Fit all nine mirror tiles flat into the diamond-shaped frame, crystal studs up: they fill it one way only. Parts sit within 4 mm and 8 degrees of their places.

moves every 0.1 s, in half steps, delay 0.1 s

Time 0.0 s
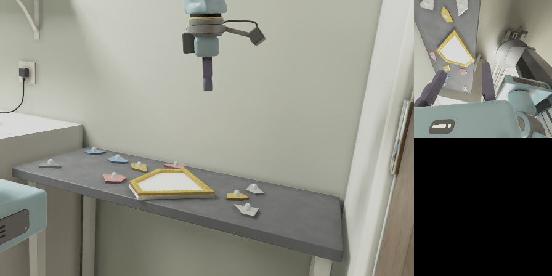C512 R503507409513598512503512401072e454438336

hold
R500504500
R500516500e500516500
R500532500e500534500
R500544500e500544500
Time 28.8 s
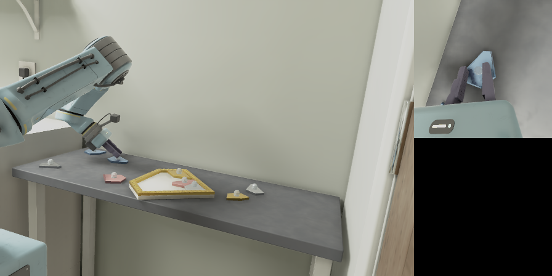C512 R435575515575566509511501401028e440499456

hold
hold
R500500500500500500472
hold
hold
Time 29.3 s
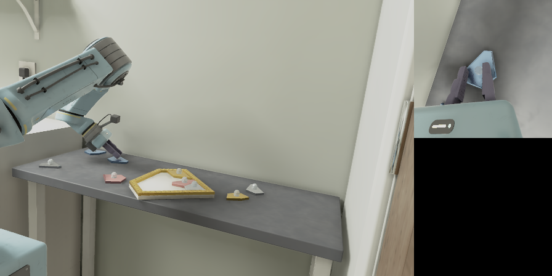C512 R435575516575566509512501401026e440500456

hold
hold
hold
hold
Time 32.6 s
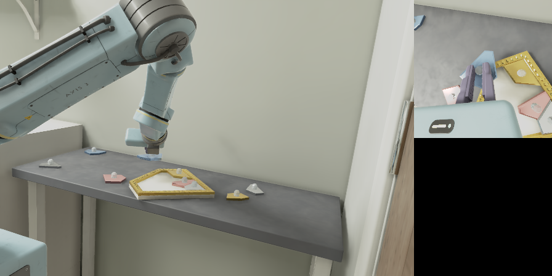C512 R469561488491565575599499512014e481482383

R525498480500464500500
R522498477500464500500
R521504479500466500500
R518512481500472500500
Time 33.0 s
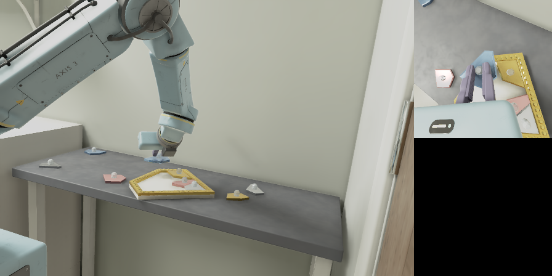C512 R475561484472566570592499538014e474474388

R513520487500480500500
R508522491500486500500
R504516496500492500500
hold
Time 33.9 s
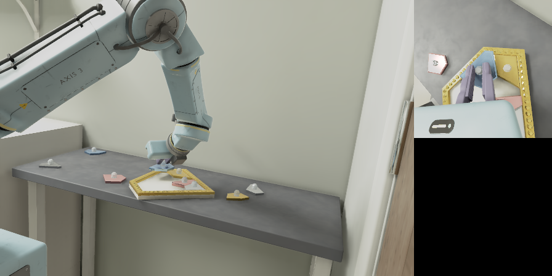C512 R477566481462566565586499551014e477478390

R500520500
R500516503
R500512503
R500510503
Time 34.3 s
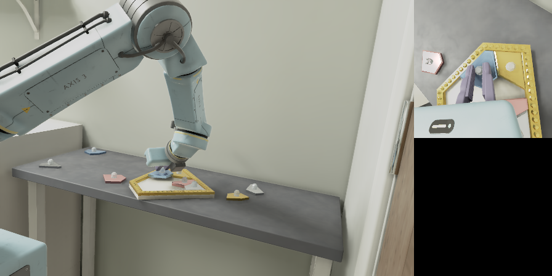C512 R477571480462566565586499551014e479481391

R500506503
R500504503
hold
hold
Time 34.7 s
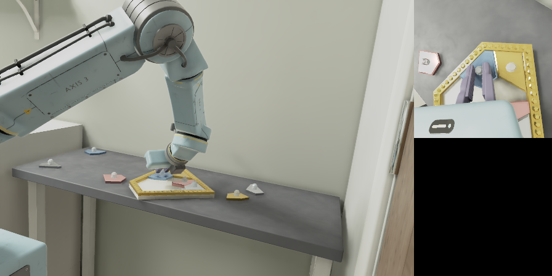C512 R477572481462566565586499551014e480482391

R500500500500500500510
hold
hold
hold
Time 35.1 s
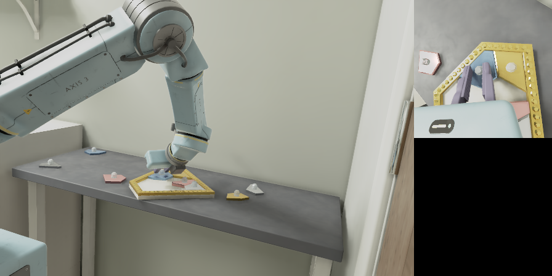C512 R477572481461566565586500551024e480482391

R501494501
R503480503
R496466507500498500503e484478499
R480458514499496499500e477472506
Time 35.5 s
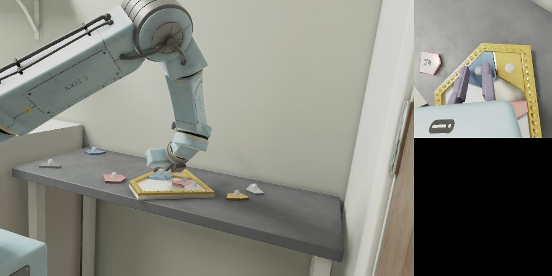C512 R477570481461566565586499551025e479481391

R462460527499492499500
R447468543499490499500
R438480552497488497500
R429490559496484499500
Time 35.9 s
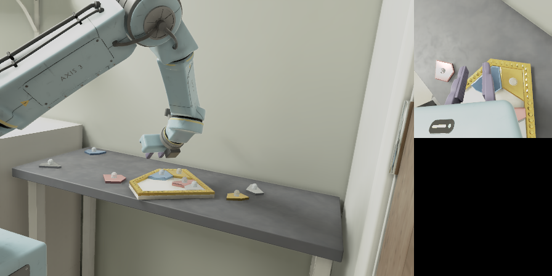C512 R470562487459567562583499556028e473476396

R424498563496484499500
R424502563497484497500
R423500562497484494500
R423500562496484496500
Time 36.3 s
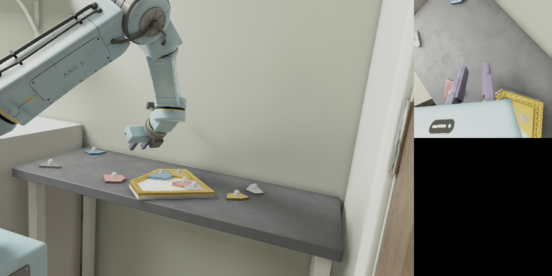C512 R454561500453569555576500565028e467475410

R424500563497484497500e465512564
R424500563497484497500e467516563
R424502563497484497500
R422504563497484497500
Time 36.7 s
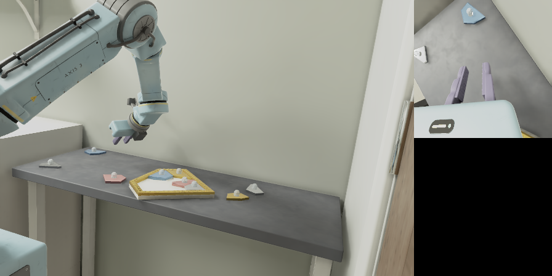C512 R437561514449572547567499574028e459477424

R424510563497484497500
R423516562499484496500e439524571
R430520557499484496500e441526566
R437520550499486496500e457532556
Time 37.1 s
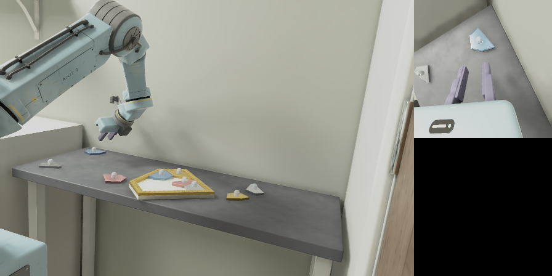C512 R421563527445574539558500582028e448481439

R454522539497490497500
R465524527499494499500
R480518517e482516521
R494510506e489504509
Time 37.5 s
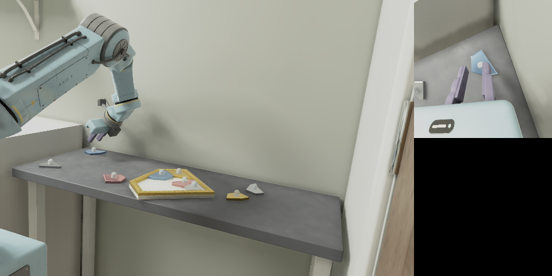C512 R409568536444576533551500586028e440488449

hold
R501500499500500500500
R501500501
hold
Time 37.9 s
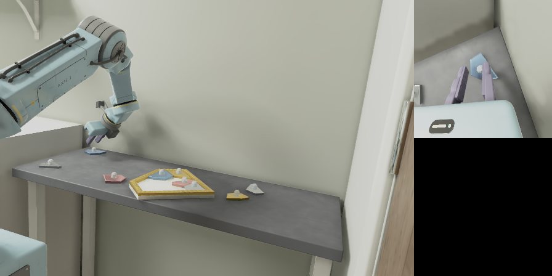C512 R408569537444576533550500586028e438489450

hold
R500510500
R499520501
R499526501
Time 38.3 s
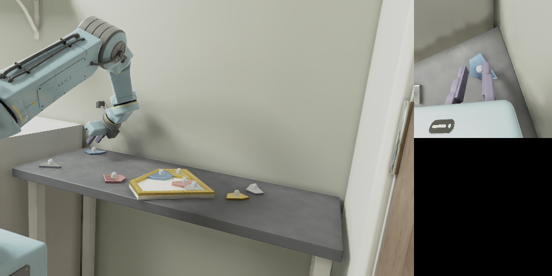C512 R408570537444576533550500586028e438489451

R499522501
R499516499
R499510496
hold
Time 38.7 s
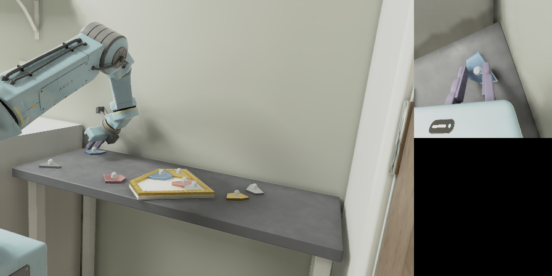C512 R408575537444576533550500586028e439492452

hold
hold
R500500500500500500472
hold
hold
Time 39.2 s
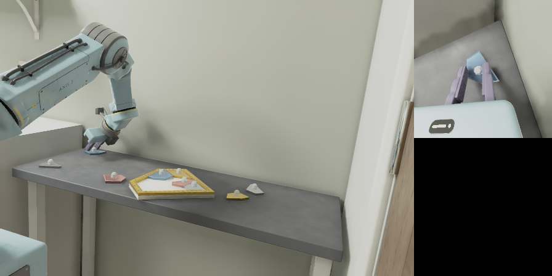C512 R408575537444576533550500586027e439492452

hold
hold
hold
hold
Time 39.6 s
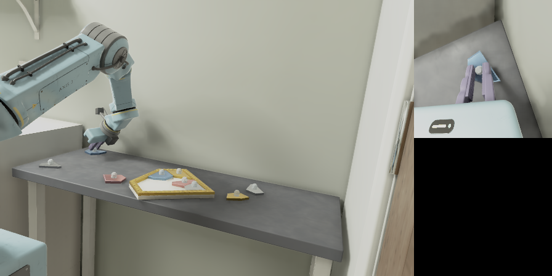C512 R408575537444576533550500586014e439492452

hold
R500482500
R500464500
R506450494500506500500
R515448487500512500500
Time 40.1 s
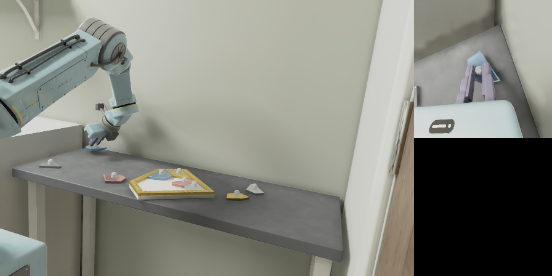C512 R408570537444576534551500586014e438490451

R524454479500520500500
R531466471500528500500
R536480466500534500500
R539492463500538500500
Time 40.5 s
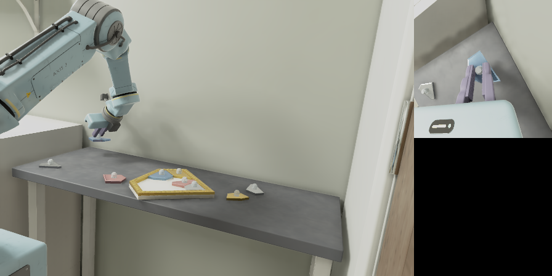C512 R414561532451576543565500576014e438479443

R539500463500538500500
R542500460500538500500
R542500460500536500500
R539500460500536500500
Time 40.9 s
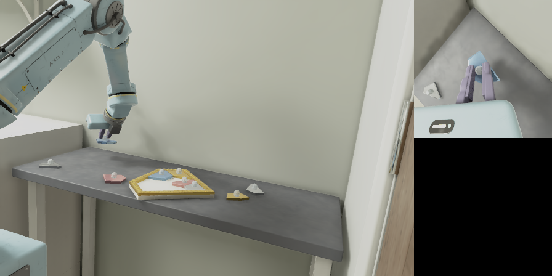C512 R423561523464575555584500554014e440471434

R539500460500538500500
R539500460500538500500
R541500461500538500500
R541500459500538500500
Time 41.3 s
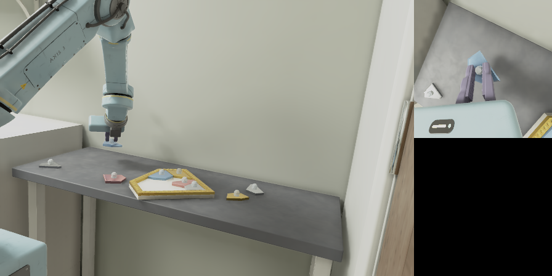C512 R431561515481575563596500529014e445467425

R541500459500538500500e538500459
R539500460500538500500e526498464
R538500461500538500500e519496469
R539500460500538500500e515496473
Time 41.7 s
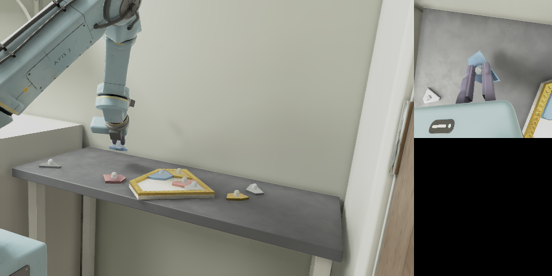C512 R440561506500575566600500500014e453467416

R539500460500538500500e508492477
R541500459500540500500e503490480
R539500460500538500500e497490483
R538500459499538499500e494490486
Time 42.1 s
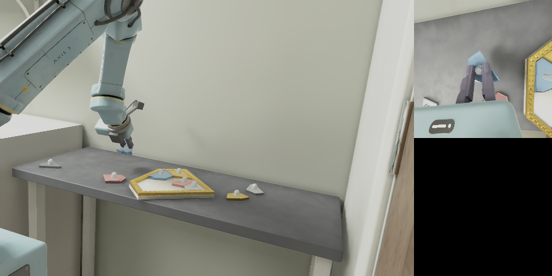C512 R449561497519575563596500471014e456465410

R538500459499538499500e491490489
R538500459500538500500
R538500459500538500500
R538500459500538500500
